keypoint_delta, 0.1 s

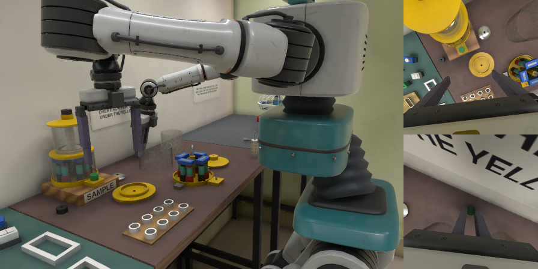R -248 351 1090, -22 97 6, 25 0 97, 21. L -231 229 726, 0 100 0, 70 0 72, 128. Base. Camera 367, -1 25 97, 100 2 0

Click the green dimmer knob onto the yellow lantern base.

R501484499502500509498500493 B500500500
